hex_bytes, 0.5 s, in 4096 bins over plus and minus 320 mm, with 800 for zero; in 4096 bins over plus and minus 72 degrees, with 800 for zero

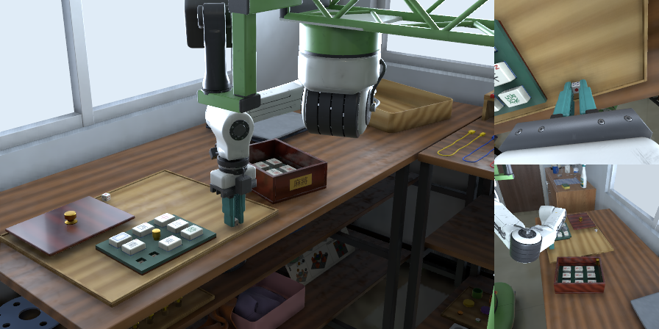R -36 648 1274, 0 100 0, 77 0 64, 15. Base. Camera 675, 0 38 93, 100 1 0

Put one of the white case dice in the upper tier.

7FD79873F8017FE7F2ECE800800800
